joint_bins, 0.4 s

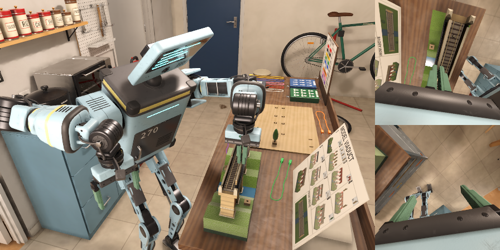R joints 8 122 26 116 119 -81 36, 411 -369 216, 0 0 -100, 0 -100 0, 110. L joints 130 7 -86 65 99 -101 -2, 567 20 220, 0 0 -100, -88 -48 0, 5. Torso joints 407. Base. Camera 1030 -618 788, -66 57 -48, 67 74 -5

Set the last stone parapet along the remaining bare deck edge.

128 128 128 128 128 128 128 255 123 128 127 128 124 132 128 0 128 128 128 128
